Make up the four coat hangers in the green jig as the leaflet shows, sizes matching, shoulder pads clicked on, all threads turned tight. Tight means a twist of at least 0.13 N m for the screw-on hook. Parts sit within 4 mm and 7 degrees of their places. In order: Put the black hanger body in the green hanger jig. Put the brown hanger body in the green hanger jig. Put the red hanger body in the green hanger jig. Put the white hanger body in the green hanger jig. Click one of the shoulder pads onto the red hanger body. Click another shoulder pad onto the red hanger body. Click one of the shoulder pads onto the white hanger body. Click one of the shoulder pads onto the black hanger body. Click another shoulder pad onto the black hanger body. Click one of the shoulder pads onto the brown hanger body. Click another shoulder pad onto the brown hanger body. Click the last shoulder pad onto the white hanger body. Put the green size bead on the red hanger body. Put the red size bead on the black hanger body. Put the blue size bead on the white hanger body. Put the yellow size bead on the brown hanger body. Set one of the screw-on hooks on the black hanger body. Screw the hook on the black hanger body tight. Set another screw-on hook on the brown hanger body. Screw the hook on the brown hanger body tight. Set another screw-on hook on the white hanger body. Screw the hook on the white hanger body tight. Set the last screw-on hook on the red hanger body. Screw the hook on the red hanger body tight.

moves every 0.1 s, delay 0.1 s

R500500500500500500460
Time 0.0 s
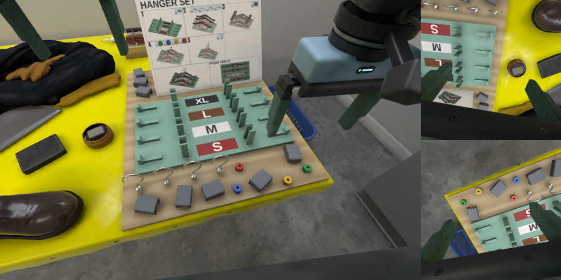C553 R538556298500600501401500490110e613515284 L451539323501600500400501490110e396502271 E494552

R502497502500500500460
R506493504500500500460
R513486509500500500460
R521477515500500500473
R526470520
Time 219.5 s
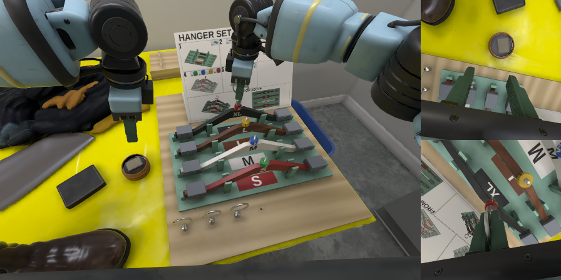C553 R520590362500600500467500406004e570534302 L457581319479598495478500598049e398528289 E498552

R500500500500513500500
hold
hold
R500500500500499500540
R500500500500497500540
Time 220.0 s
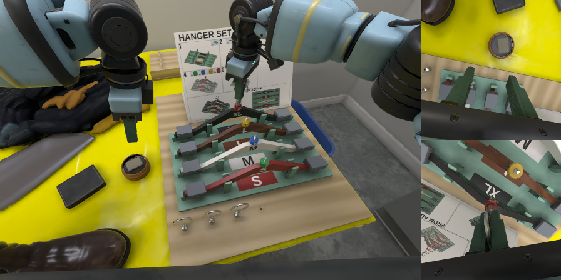C553 R520590362500600500448500414005e570534302 L457581319479598495478500598049e398528289 E498552

R500500500500494500540
R500500500500490500531
R500500499500481500500
R500500499500471500500
R501500500500459500500
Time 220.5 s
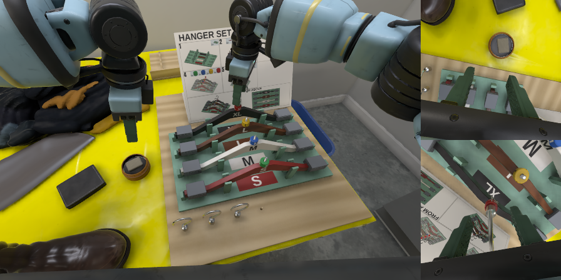C553 R520590362500600500475500403057e570534302 L457581319479598495478500598049e398528289 E498552

R500500500500449501500
R500500500499444501500
R500500500500443500500
R500500500500443500500
R500500500500444500500e498498501
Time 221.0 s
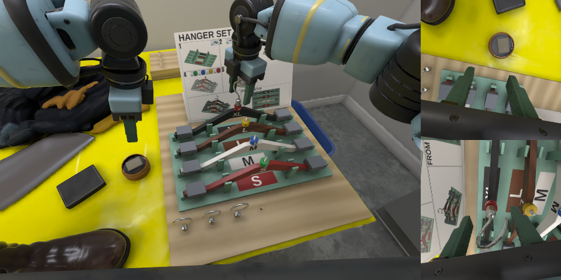C553 R521590362500600500569500427057e570535302 L457581319479598495478500598049e398528289 E498552

R500500500500444500500
R500500500500444501500
R500500500500443501500
R500500500500443500500
R500500500500444500500
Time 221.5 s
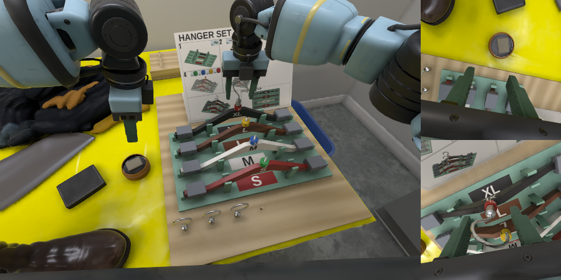C553 R520590362500600500599500513057e570535302 L457581319479598495478500598049e398528289 E498552

R499500500499444500500
R500500500499443501500
R500500500500443501500
R501500500500444501500
R500500500500443500500
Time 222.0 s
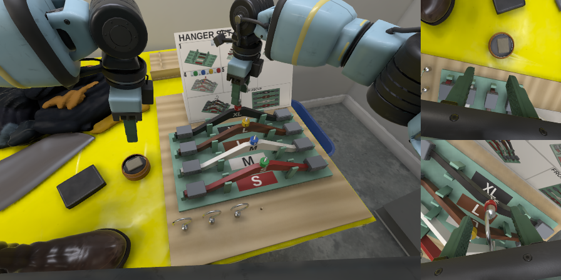C553 R521590362500600500529500596057e570537302 L457581319479598495478500598049e398528289 E498552

R500500500500443500500
R499500500500443500500
R500500500500444501500
R500500500499444501500
R500500500500443500500
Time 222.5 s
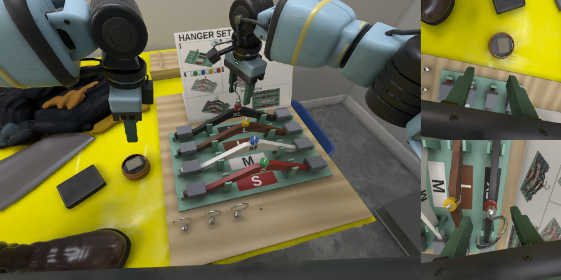C553 R521590362500600500439500579057e570537302 L457581319479598495478500598049e398528289 E498552

R499501500500443500500
R500500500500444500500
R500500500499444500460
R501500500499443500460
R500500500500447501460
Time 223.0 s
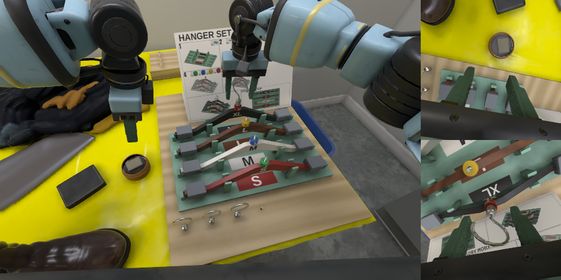C553 R520590362500600500401500487050e570538303 L457581319479598495478500598049e398528289 E498552

R500500500500469501460
R500500500500493500471
R500500500500512500500
R500500500500525500500
R500500500500540500500
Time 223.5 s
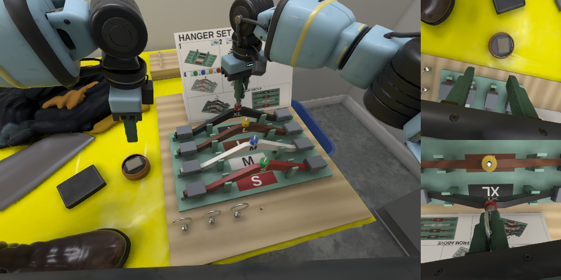C553 R521590362500600500405500468004e570538303 L457581319479598495478500598049e398528289 E498552

R500500500500551499500e500496499
R500500500500556499500
R500500500500558499500
R500500500500558499500
R500500500500557499500
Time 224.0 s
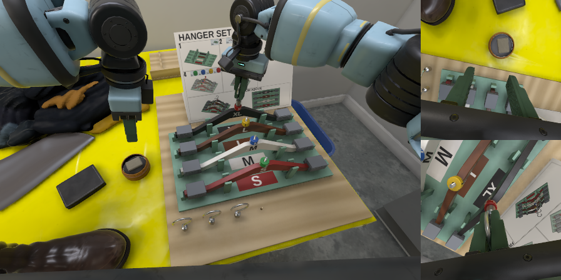C553 R520590362499600500416500555004e570537302 L457581319479598495478500598049e398527289 E498552

R500500500500557499500
R500500500500558499500
R500500500500558499500
R500500500500558499500
R500500500500557499500
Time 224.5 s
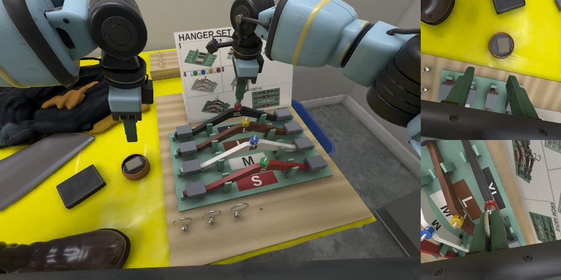C553 R520590362499600500507500600004e570537302 L457581319479598495478500598049e398527289 E498552

R500500499500557499500e498495501
R500500499500558499500
R500500499499558499500
R500500500499557499500
R500500500499557499500
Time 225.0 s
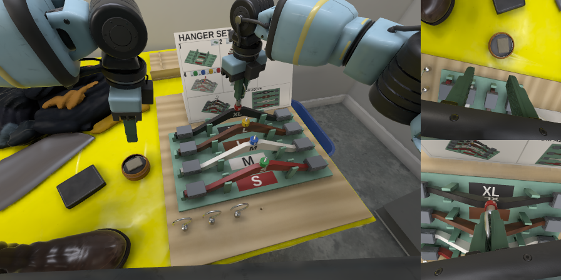C553 R520590362500600500595500532004e570536302 L457581319479598495478500598049e398528289 E498552

R500500499500558499500
R500500499500558499500
R500500499500558500500
R500500500500557500500
R500500500499557500500
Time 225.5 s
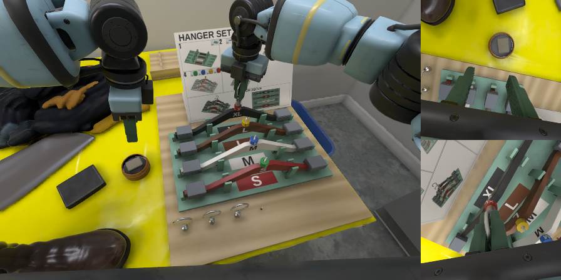C553 R520590362500600501574500433004e570535302 L457581319479598495478500598049e398528289 E498552

R500500500499558500500e499497499
R500500500500558500500
R500500500500557500500
R500500500500558500500
R500500500500554500500
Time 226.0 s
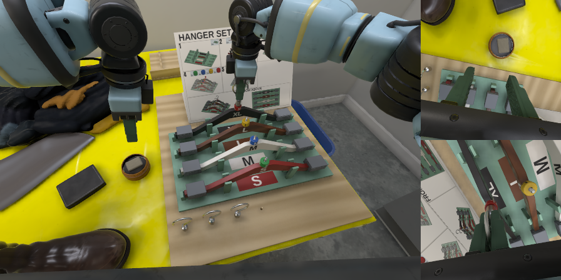C553 R520590362500600500476500403004e569534302 L457581319479598495478500598049e398527289 E498552

R500500500500534500500
hold
hold
hold
R500500500500499501540
R500500500500498501540
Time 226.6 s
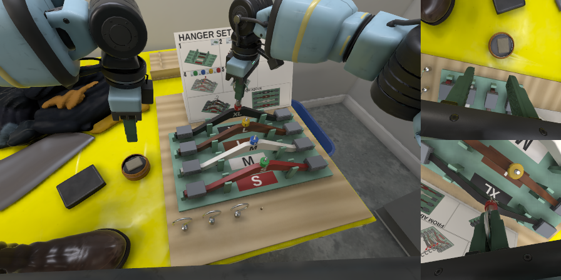C553 R520590362500600500449500414004e569534302 L457581319479598495478500598049e398527289 E498552

R500500500500495500540
R500501500500490500534
R500501500500481500500
R500500500500471500500
R500499500500460500500
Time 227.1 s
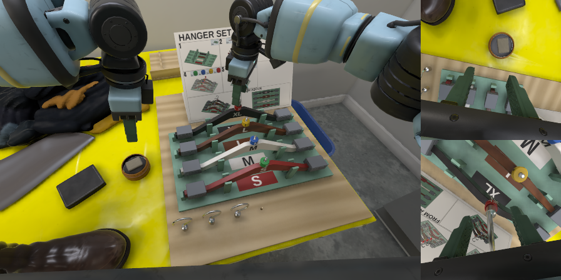C553 R520590362500600500464500407057e569534302 L457581319479598495478500598049e398527289 E498552

R500500500500451501500
R500500500500447501500
R500500500500446500500
R500500500500447500500
R500500500500447501500
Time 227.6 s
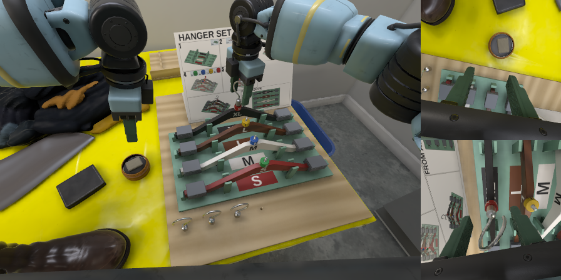C553 R520590362500600500557500418057e570535302 L457581319479598495478500598049e398528289 E498552

R500500500500446501500
R500500500500446500500e499498500
R500500500500446500500
R500500500500447500460
R500501500500447500460
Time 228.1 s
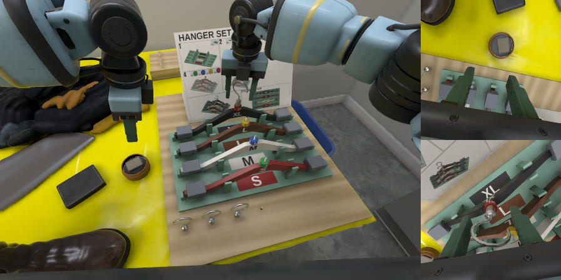C553 R520590362500600500600500494057e570535302 L457581319479598495478500598049e398528289 E498552

R500500500500450501460
R500500500500470500464
R500500500500494500500
R499500500500513500500
R500500500500525500500
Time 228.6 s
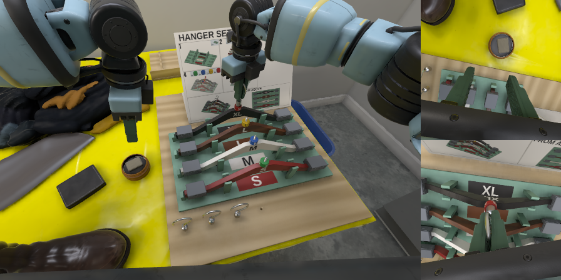C553 R521590362500600500585500552004e570536302 L457581319479598495478500598049e398528289 E498552

R500500500500537500500
R500500500500546500500
R500501500500550499500
R500501500500551499500
R500501500500551499500
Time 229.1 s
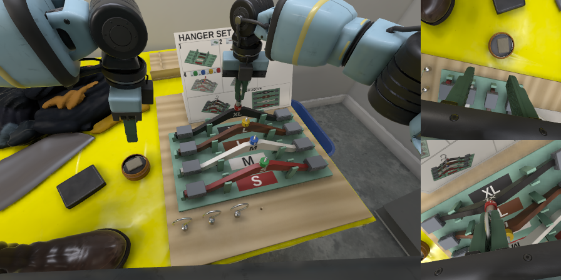C553 R521590362500600500599500488004e570536302 L457581319479598495478500598049e398528289 E498552

R500501500500551499500
R500501500500551499500e498494500
R500501500500550499500
R500501500500542499500
R500501500500531499500
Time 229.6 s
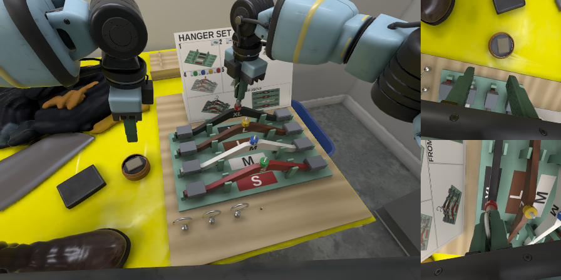C553 R521591362499600500541500409004e570534302 L457581320479598495478500598049e398528289 E498552

R499501500500517499500
R499501500500507499500
hold
hold
R500500500500500500500
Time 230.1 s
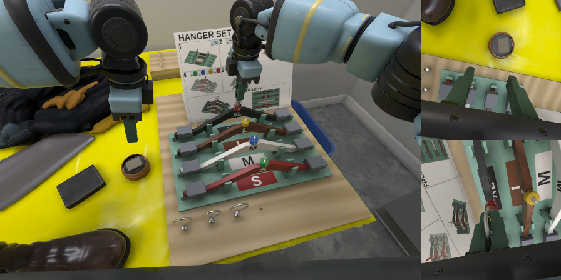C553 R520591362499600500521500402004e570534302 L457581319479598495478500598049e398528289 E498552

hold
hold
hold
R500500500500501500520
hold
hold
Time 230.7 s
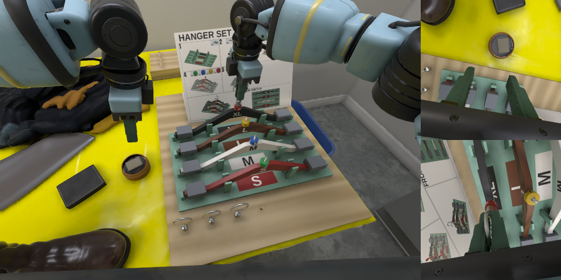C553 R521591362499600500521500402019e570534302 L457581319479598495478500598049e398528289 E498552

R500500500500500500500
hold
R500494500500499499500
R499485500500497499500
R499471500500493500500
R500459500500489500500
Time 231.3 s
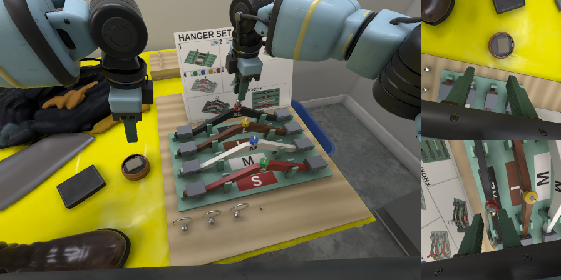C553 R520588362500600500523500403024e569533302 L457581319479598495478500598049e398528289 E498552

R500454498500485500500
R499458494500481500503
R499475486500475500500
R499494476499468500500
R499509468499462500500
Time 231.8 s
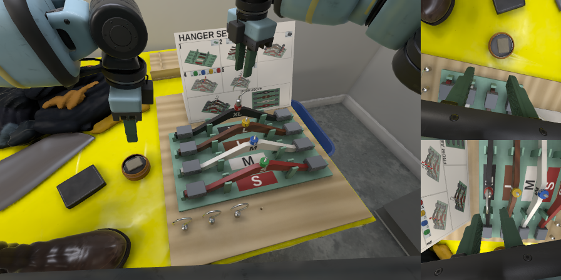C553 R520568357500600500558500419027e573523300 L457581320480598495478500598049e398528289 E498552

R498517465500459501500
R497521463500459501500
R497520462499458500500
R497520462499458500500
R497520462500458500500
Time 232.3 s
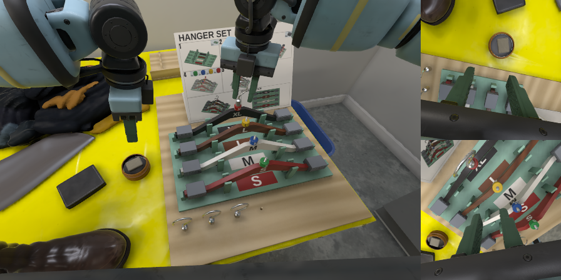C553 R519576340500600500597500474027e584527299 L457581319479598495478500598049e398528289 E498552

R498521462499458500500e516508496
R498520462499458500500
R497520462499458501500
R497520462499458501500
R497520463500458500500
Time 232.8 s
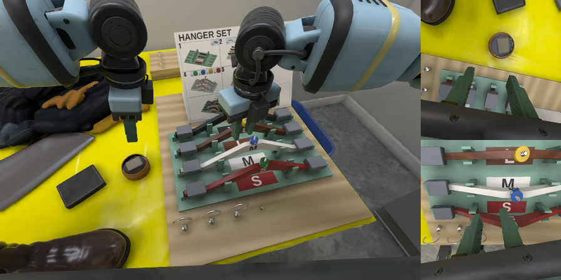C553 R518588317500600500582500557027e592534297 L457581319480598495478500598049e398528289 E498552

R498520463500458500500
R498520462499458500500e501510500
R498521462499458500500e498508501
R497520464500459500500e496508502
R497518466500462501500e497510501
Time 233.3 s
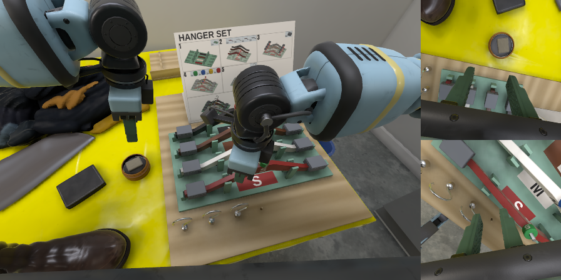C553 R516598299500600500525500597027e593538297 L457581319479598495478500598049e398528289 E498552

R498513474499471501500
R499509484499482500500
R500505492499491500500
R500501498500497500500
R500500500
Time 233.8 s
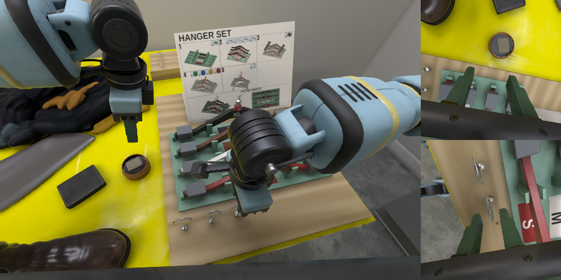C553 R516605287500600500478500598027e592542298 L457581320479598495478500598049e398528289 E498552

hold
hold
R502506500
R504514500500499500500
R504525499
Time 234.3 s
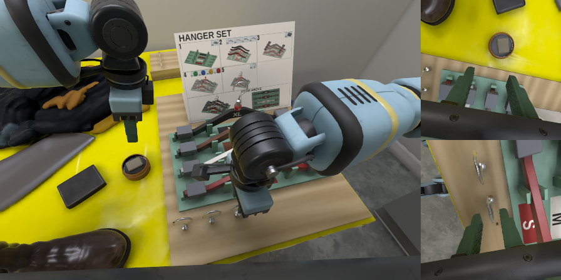C553 R516608287500600500478500598027e592544297 L457581320479598495478500598049e398528289 E498552

R502533499
R501532500
R500526500
R500516500e498506500
hold
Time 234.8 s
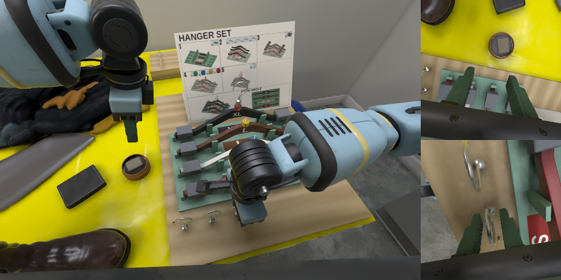C553 R517622287500600500478500597027e592552297 L457581320479598495478500598049e398528289 E498552

hold
R500500500500500500473
hold
hold
hold
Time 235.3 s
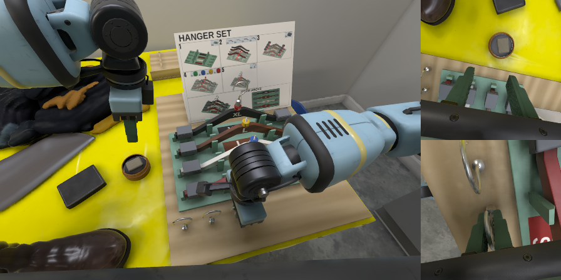C553 R517622287500600500478500597004e592552297 L457581320479598495478500598049e398528289 E498552

hold
hold
R500492500
R499482500
R497468502
R494459506500499500500
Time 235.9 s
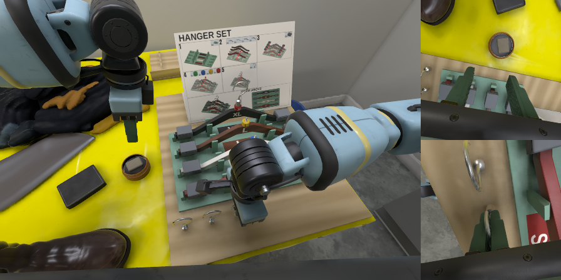C553 R517619287500600500478500597004e592550297 L457581320479598495478500598049e398528289 E498552

R489457514500497500500
R486460522500496500500
R489467533500496500500
R497475543500495500500e498483500
R504480550500495500500
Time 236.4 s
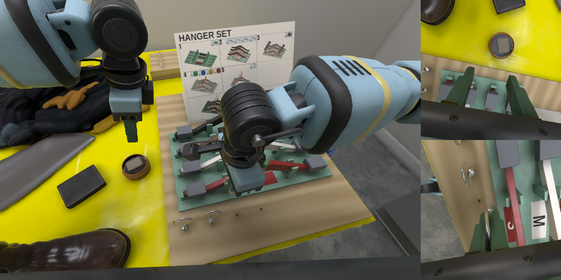C553 R512597299500600500472500596004e589537299 L457581320479598495478500598049e398528289 E498552

R507483553500495500500
R508485554500495500500
R509485554501495500500
R510484553501494500500
R512484551501494500500
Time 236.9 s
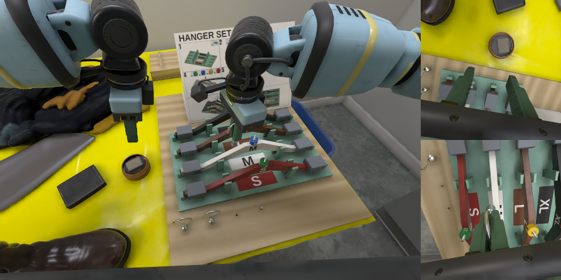C553 R515588325500600500464500593004e588534299 L457581320479598495478500598049e398528289 E498552

R517485543501495500500
R522488533501496499500
R520494520500497499500
R514499509
R507501503
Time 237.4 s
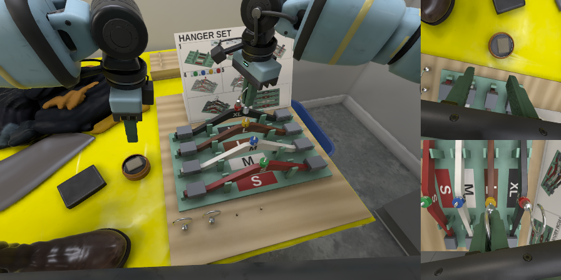C553 R525581345500600500455501590004e586533299 L457581320479598495478500598049e398528289 E498552

hold
hold
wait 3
R499500499
hold
hold
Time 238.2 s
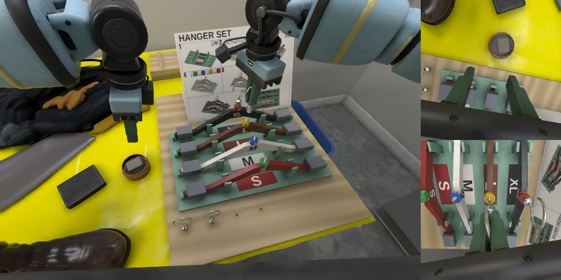C553 R526582346501600500455500590004e587533299 L457581320479598495478500598049e398528289 E498552

hold
R499505499501499501500
R499510498
R499511498
R499508499
R500507500
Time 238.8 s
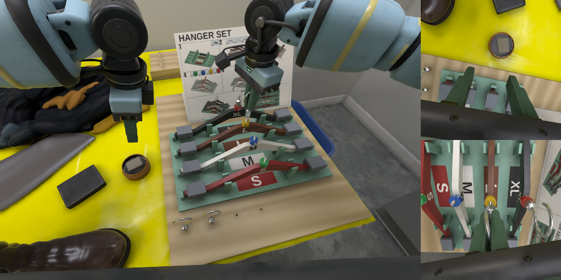C553 R525586345500600501455499589004e587535299 L457581320479598495478500598049e398528289 E498552

R500507500
R500507500
R500506500
hold
hold
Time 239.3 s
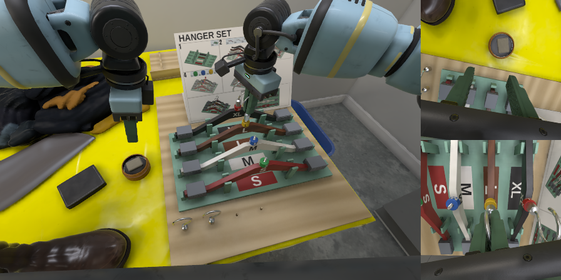C553 R525589345500600500455499589004e587536299 L457581320479598495478500598049e398528289 E498552

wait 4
R500499501
hold
hold
hold
R500504499
R500506499500501500500
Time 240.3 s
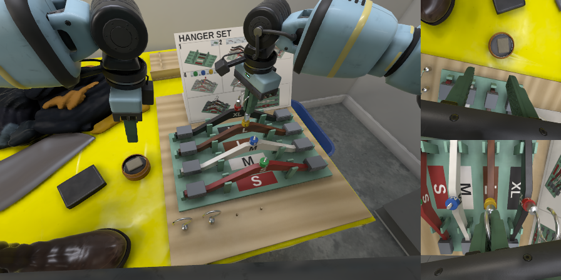C553 R525588345500600501455499589004e587536299 L457581320479598495478500598049e398528289 E498552

R500505500500511500500
R500502500500524500500e500496500
R500502500500539500500
R500502500500550500500
R500502500500554500500
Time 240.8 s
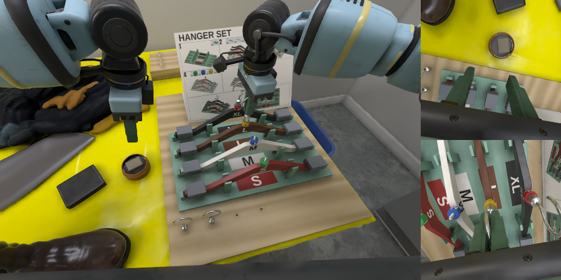C553 R525589345500600501486499599004e587535299 L457581319479598495478500598049e398528289 E498552

R500502500500555500500
R500502500500556500500
R500502501500556500500
R500502501500556500500e499496500
R500503500500556500500
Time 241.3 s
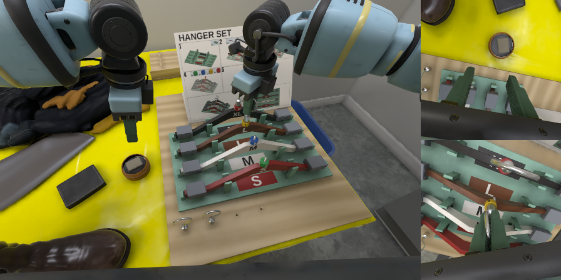C553 R525589345500600500577500564004e587535299 L457581319479598495478500598049e398528289 E498552

R500503500500556500500
R500503500500556499500
R500503500500556499500
R500503500500556500500
R501503500500556500500e500496500
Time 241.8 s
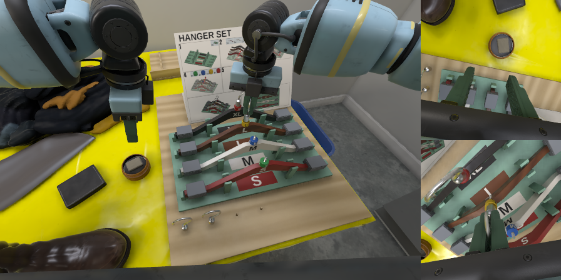C553 R525590345500600500594500467004e587534299 L457581320479598495478500598049e398528289 E498552

R500503500500556499500
R500503500500556499500
R500503500500556500500
R500503500500556500500
R500503500500552499500
